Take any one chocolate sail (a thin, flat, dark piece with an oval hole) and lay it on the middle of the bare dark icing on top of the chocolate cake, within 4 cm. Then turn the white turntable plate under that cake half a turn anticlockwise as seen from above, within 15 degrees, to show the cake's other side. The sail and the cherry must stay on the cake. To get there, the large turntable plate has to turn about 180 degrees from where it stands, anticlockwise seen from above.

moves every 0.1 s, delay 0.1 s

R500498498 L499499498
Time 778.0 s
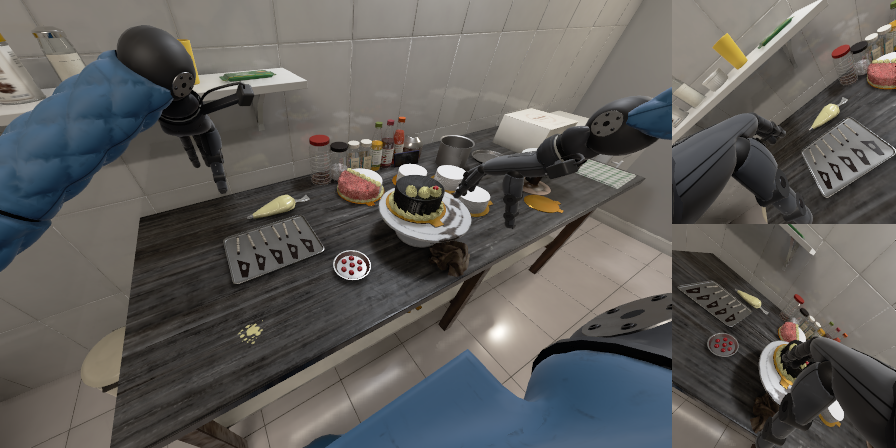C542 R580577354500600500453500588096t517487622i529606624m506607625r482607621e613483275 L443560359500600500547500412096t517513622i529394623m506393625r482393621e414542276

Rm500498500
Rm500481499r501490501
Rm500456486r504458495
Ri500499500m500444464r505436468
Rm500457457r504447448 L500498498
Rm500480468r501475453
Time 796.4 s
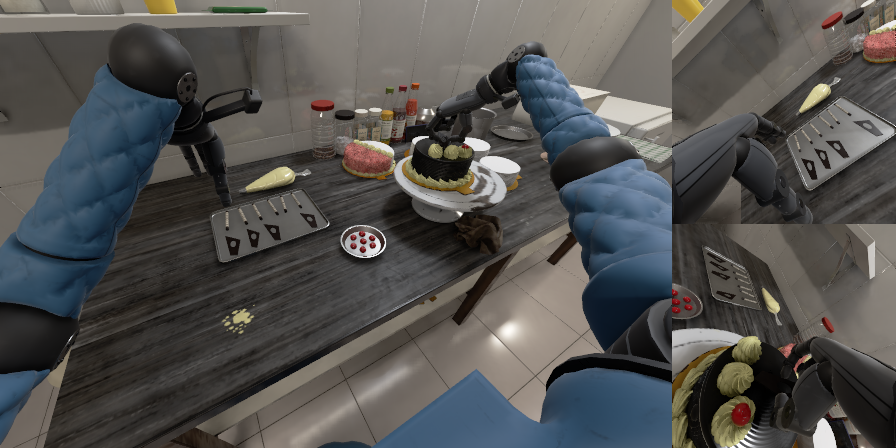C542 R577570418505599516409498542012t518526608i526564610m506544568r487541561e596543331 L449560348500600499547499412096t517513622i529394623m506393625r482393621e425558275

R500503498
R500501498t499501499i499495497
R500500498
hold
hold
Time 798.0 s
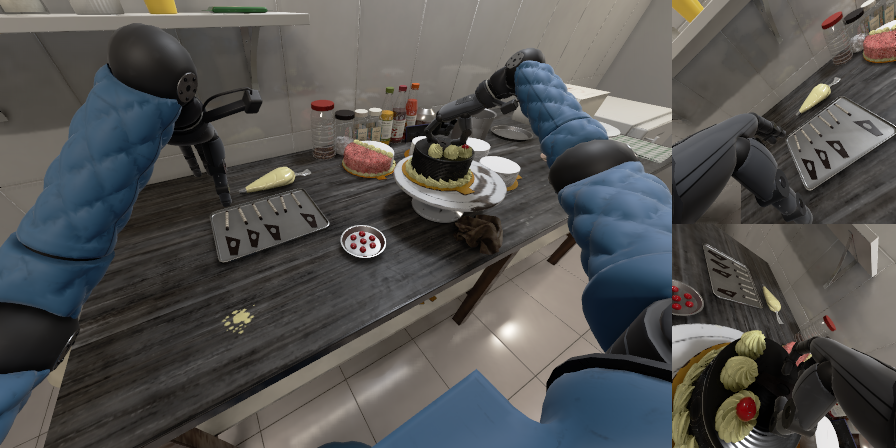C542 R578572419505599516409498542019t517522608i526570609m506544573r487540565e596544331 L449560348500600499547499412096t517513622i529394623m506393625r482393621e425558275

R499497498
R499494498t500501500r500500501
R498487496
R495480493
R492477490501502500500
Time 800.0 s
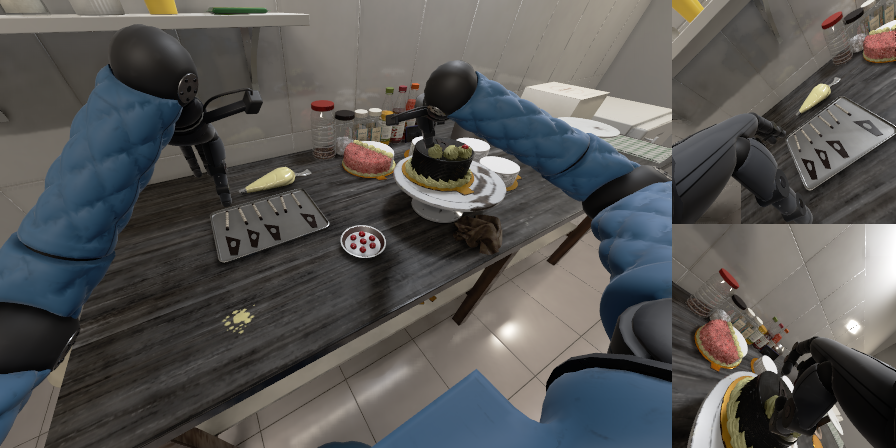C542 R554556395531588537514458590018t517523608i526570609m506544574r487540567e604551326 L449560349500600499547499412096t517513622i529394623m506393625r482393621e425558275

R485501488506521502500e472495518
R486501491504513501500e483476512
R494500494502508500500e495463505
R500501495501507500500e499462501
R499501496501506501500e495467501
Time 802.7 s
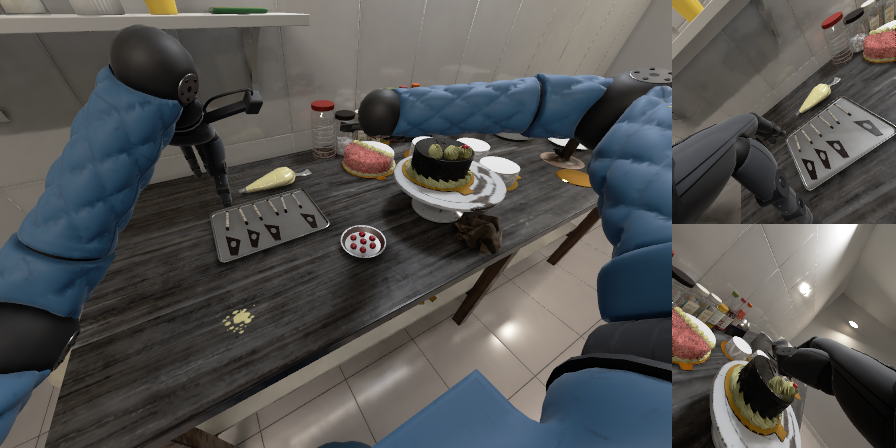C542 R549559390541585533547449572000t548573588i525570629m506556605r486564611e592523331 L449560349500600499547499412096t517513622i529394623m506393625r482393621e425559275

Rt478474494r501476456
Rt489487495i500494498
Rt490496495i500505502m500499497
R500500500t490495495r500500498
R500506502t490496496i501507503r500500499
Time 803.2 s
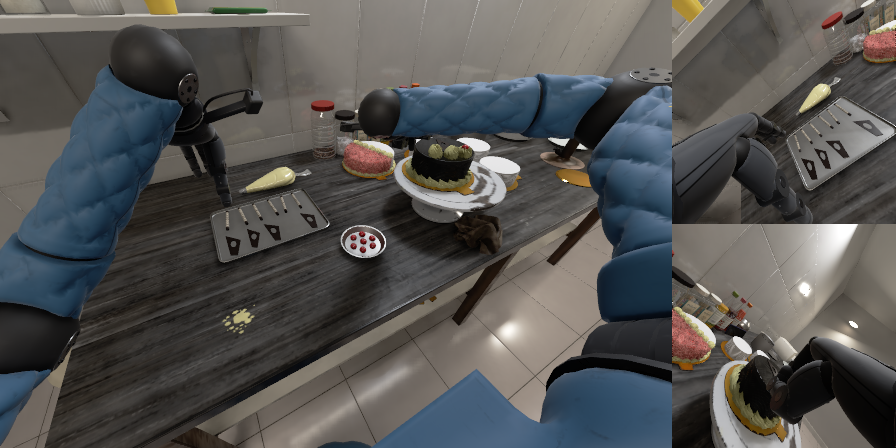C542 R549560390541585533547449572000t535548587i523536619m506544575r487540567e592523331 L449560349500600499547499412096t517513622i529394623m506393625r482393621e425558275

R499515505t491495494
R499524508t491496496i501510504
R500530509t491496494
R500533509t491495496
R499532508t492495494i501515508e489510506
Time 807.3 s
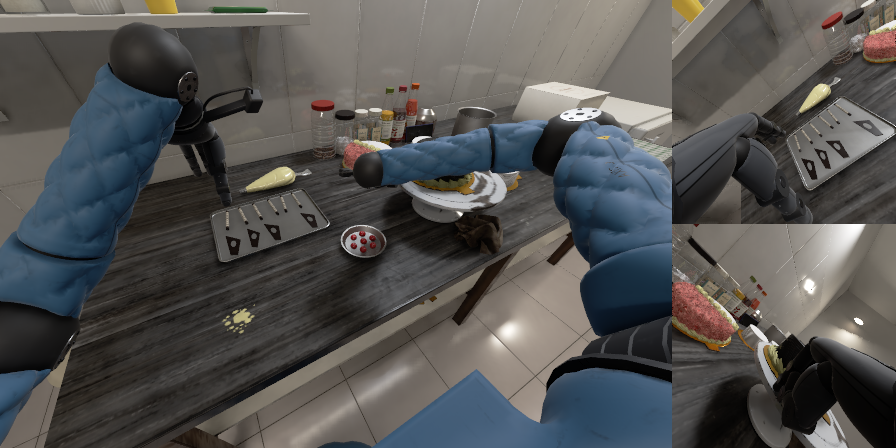C542 R548588398541585533547449572000t523544581i524548624m506544575r487540567e586535335 L449560349500600499547499412096t517513622i529394623m506393625r482393621e425558275

Ri500499499
R501501497
R502501493500499500500
R504501488501497501500i500497499
R507501481502496501500
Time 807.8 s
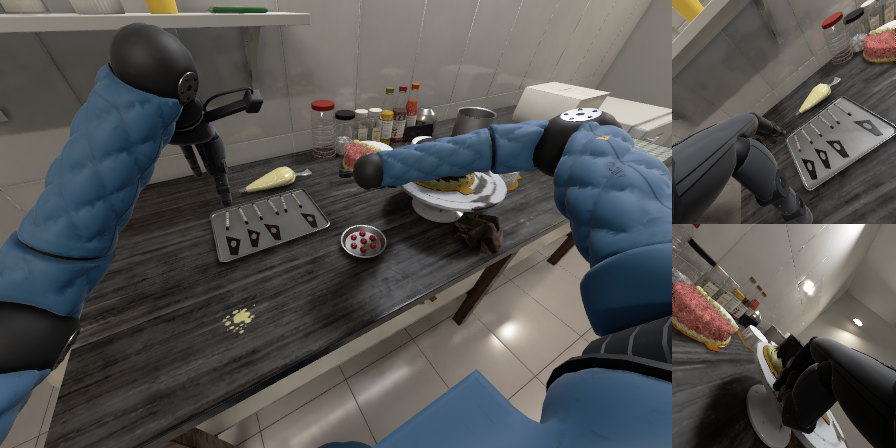C542 R549588396541584535546448572000t523544581i524549624m506544575r487540567e589535334 L449560349500600499547499412096t517513622i529394623m506393625r482393621e425558275

R511501476502495501500i500496499
R518502471503493502500
R524502467504492503500i500496499e540504478
R532502466504491503500i500496499e547505469
R537502469503490504500i500498499
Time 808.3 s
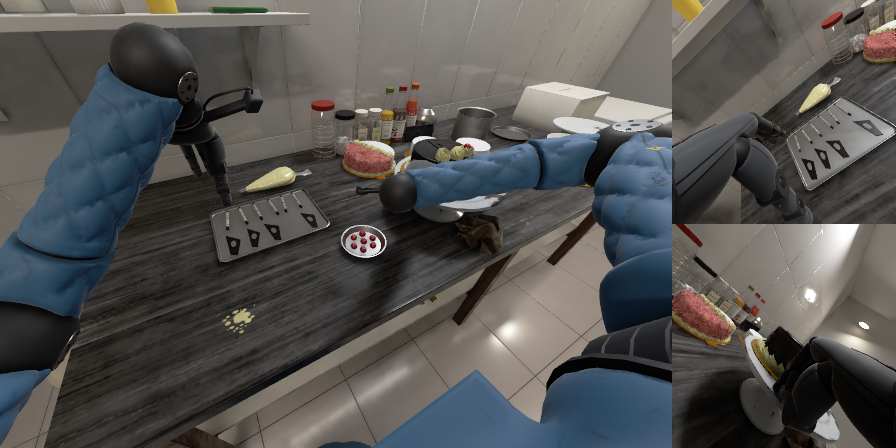C542 R557588382532583546539445574000t523544581i523546623m506544575r487540567e608537323 L449560349500600499547499412096t517513622i529394623m506393625r482393621e425558275

R542501474502490505500i500499500
R545502479502490506500i500499500
R547502486501490506500i500501500
R549501493500490506500
R550501500500490506500e523510427
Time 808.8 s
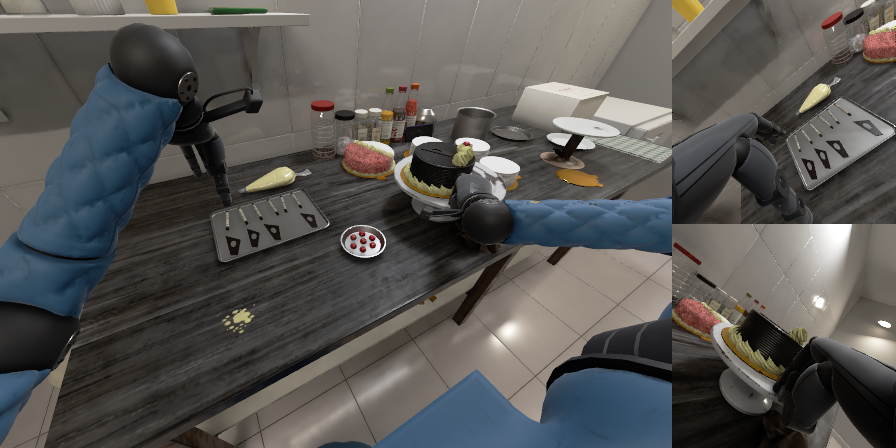C542 R580589372513584553530446578000t523543581i523546623m506544575r487540567e636548284 L449560349500600499547499412096t517513622i529394623m506393625r482393621e425558276

R549501507499490506500i500501500e512503442 Le500500500
R547501514498489506500
R545501521497489506500
R541500527496490505500i500502501
R535500530496490505500
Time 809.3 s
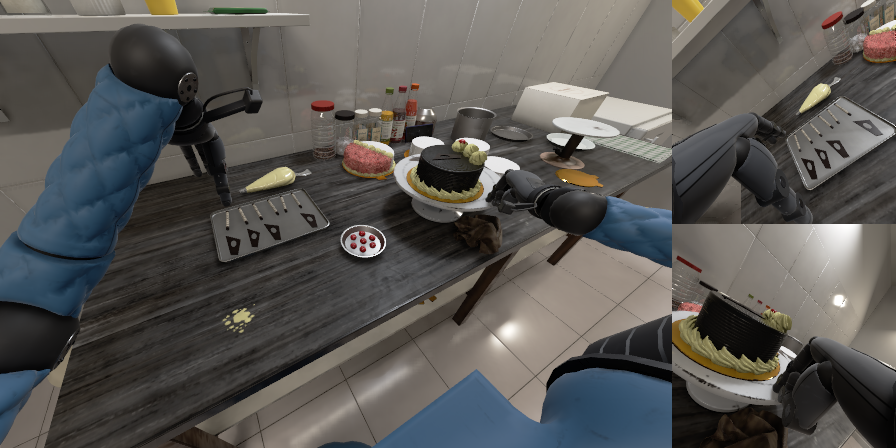C542 R605589380493586550519452585000t523543581i523546623m506544575r487540567e640545267 L449560349500600499547499412096t517513622i529394623m506393625r482393621e425558276

R525500528497492504500
R516500523497494502500
R512500520497495501500i500498499e494483527
R510499520497496501500e493486526
R507499517498497500500i500498499e493489523
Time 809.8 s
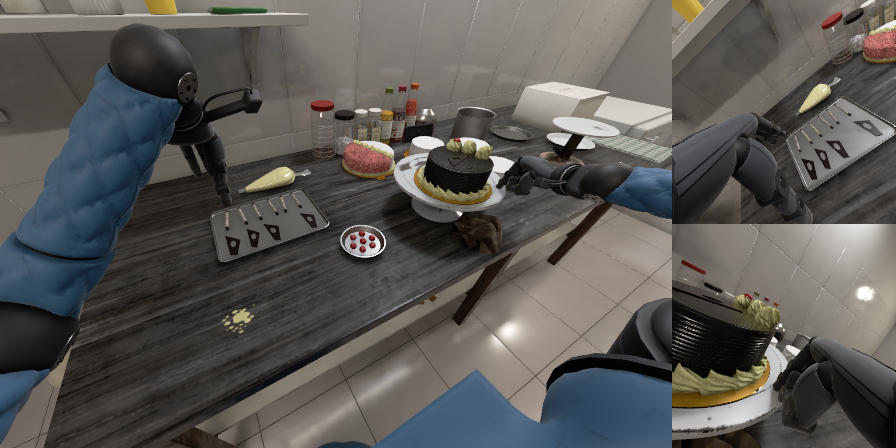C542 R615589394481589543510459590000t523544581i524548624m506544575r487540567e637533280 L449560349500600499547500412096t517513622i529394623m506393625r482393621e424558276

R504499512499497500500e493490520
R503500510498498500500e494495516
R503500510498498500500e495501515
R503500510499498500500i500501500e496507514
R502500510499498500500e497512512
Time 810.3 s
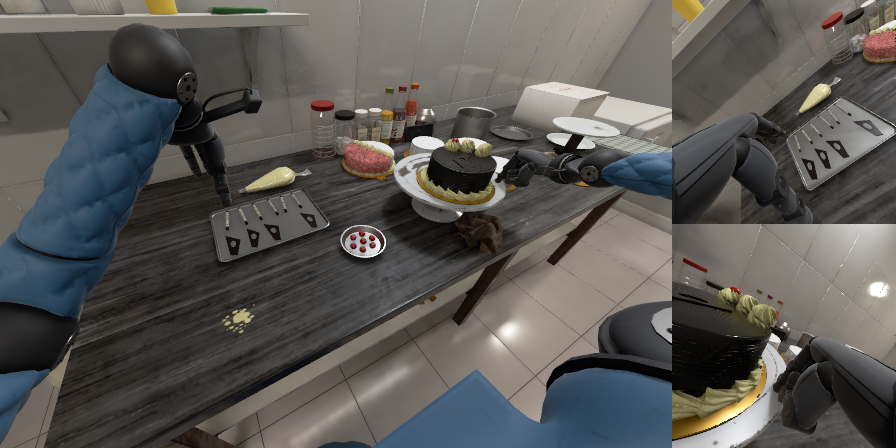C542 R618589401478590539506462592000t523543581i523547624m506544575r487540567e634531287 L449560349500600499547500412096t517513622i529394623m506393625r482393621e424558276

R502500510499497500500
R502500511498497500500
R501500519497496499500
R499500527496494499500
R497500527496494499500
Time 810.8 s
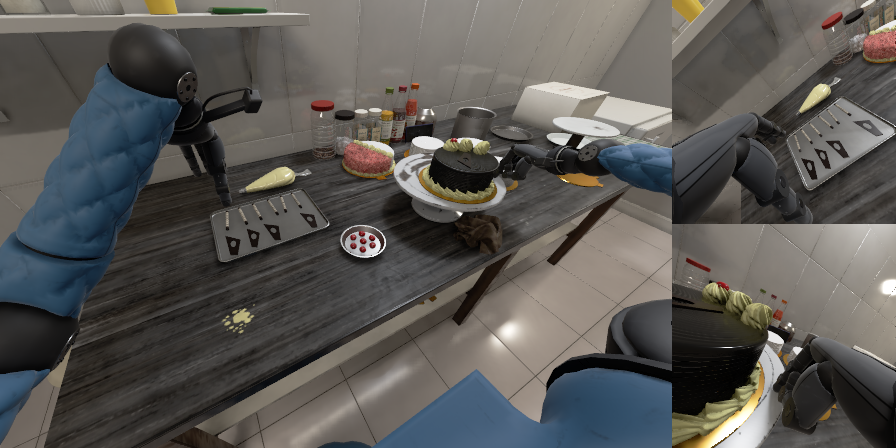C542 R618589410476591534500465594000t523543581i523547624m506544575r487540567e630540297 L449560349500600500547500412096t517513622i529394623m506393625r482393621e424558276

R496500521497495499500
R496500514498496499500
R497500509
R498500504499499499500
hold
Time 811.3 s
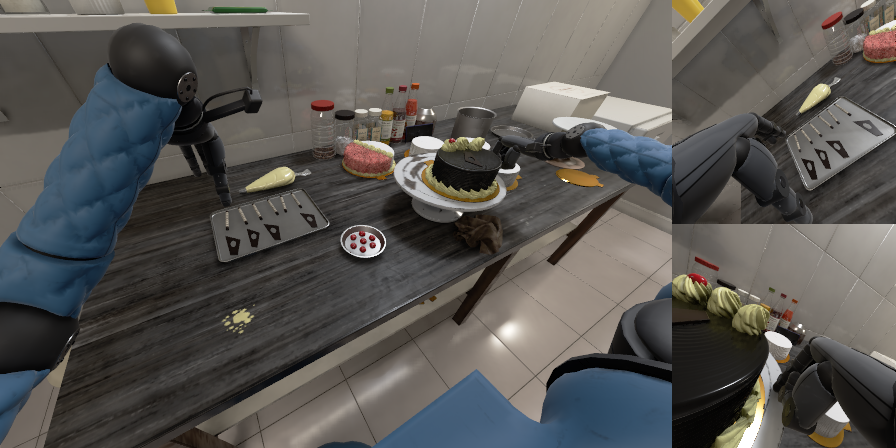C542 R616588419474593528493469595000t523543581i524547624m506544575r487540567e624544307 L449560349500600499547499412096t517513622i529394623m506393625r482393621e425558275

hold
hold
R500495498i500501500
R500489498
R499479499
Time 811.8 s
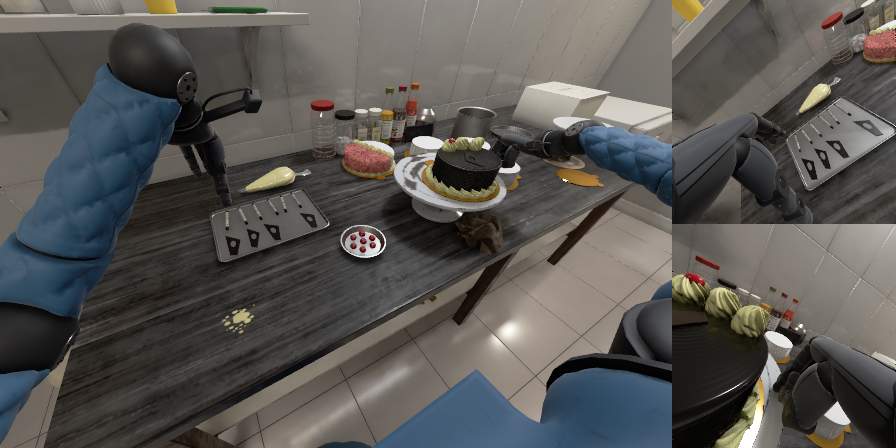C542 R616587419475593527492470595000t523543581i523547624m506544575r487540567e624543307 L449560349500600499547499412096t517513622i529394623m506393625r482393621e424558275

R499470498
R499461495
R499456492
R499455485
R498459478
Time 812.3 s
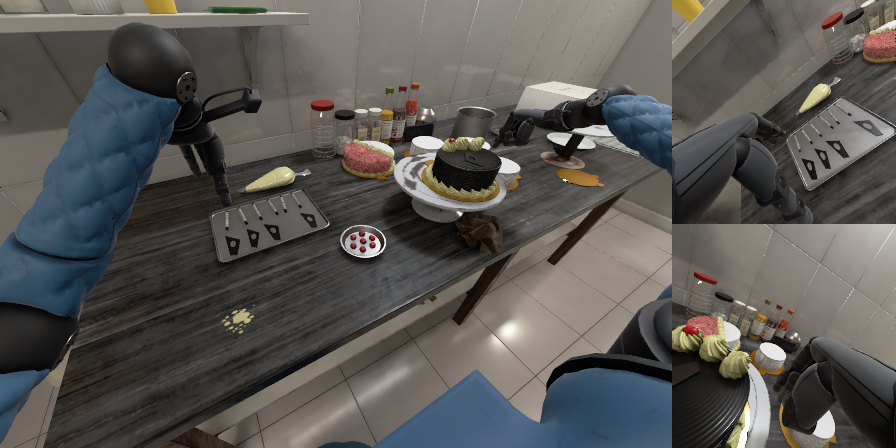C542 R616567416475593527492470595000t523543581i523547624m506544575r487540567e627540303 L449560348500600499547499412096t517513622i529394623m506393625r482393621e424558275

R498465471
R497471467
R497478468
R497485472
R498490479e506501486
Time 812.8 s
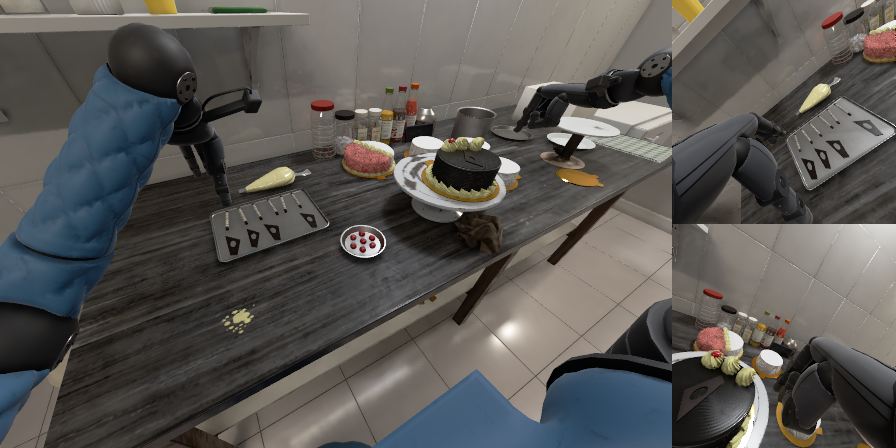C542 R615553400475593528492470595000t523543581i523547624m506544575r487540567e634536290 L449560349500600499547499412096t517513622i529394623m506393625r482393621e424558275

R498493485
R499495492
hold
R499498498
hold
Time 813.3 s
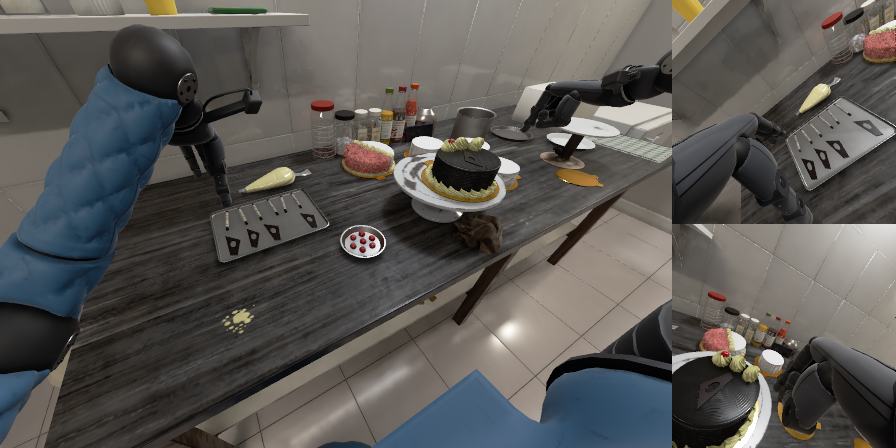C542 R615552397475593527492470595000t523543581i523547624m506544575r487540567e635537287 L449560349500600499547499412096t517513622i529394623m506393625r482393621e424558275

Ri500501500
Rt500501507i501509503m500500504r500500501
Rt498493527i502528505m500503520r500499513
Rt495470541i504541503m500524541r500511539
Rt494446534i504547498m500555544r497547553
Rt496451516i503533496m500554529r495564540
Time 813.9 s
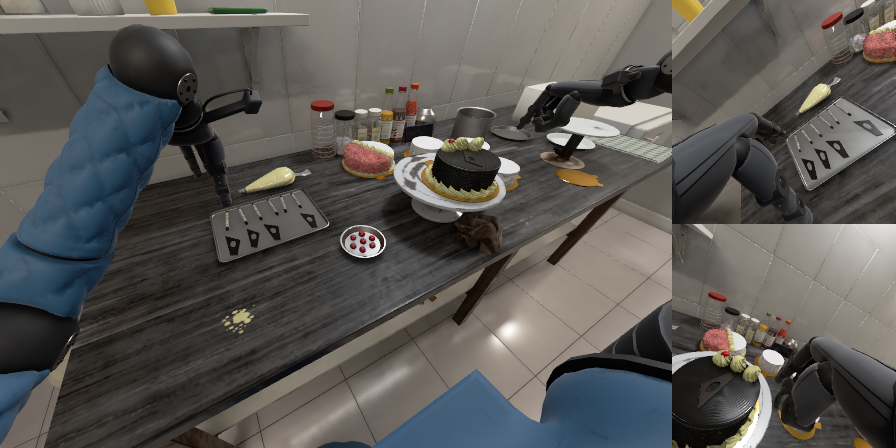C542 R615552396475593527492470595019t520530614i526576629m506553606r487542593e635537287 L449560349500600499547499412096t517513622i529394623m506393625r482393621e424558275

Rt499470502i502521496m500538510r496549518
Rt500489497i501511497m500519500r498523501
Rr499512498
hold
hold
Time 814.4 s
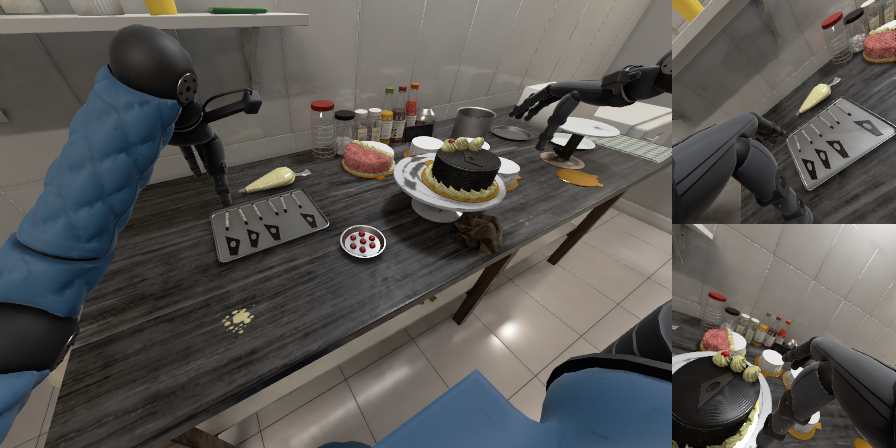C542 R615552396475593527492470595096t517488622i529605624m506606625r482603622e635537287 L449560349500600499547499412096t517513622i529394623m506393625r482393621e424558275

hold
hold
hold
hold
hold
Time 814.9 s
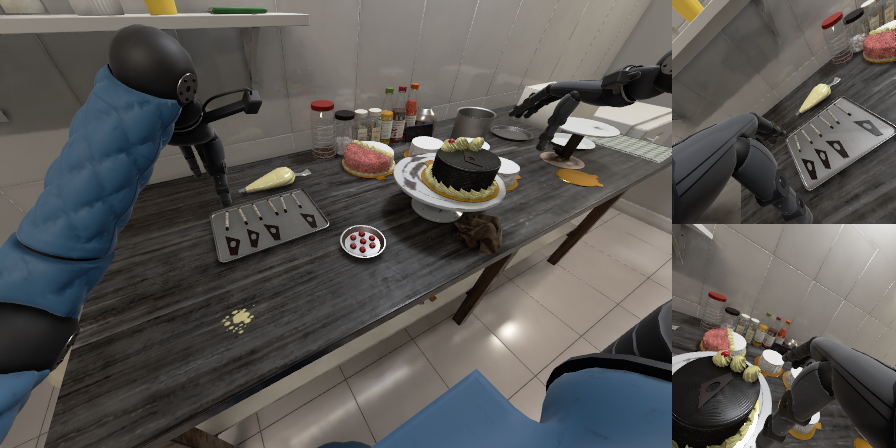C542 R615552396475593527492470595096t517487622i529605624m506607624r482607621e635537287 L449560349500600499547499412096t517513622i529394623m506393625r482393621e424558275

hold
hold
hold
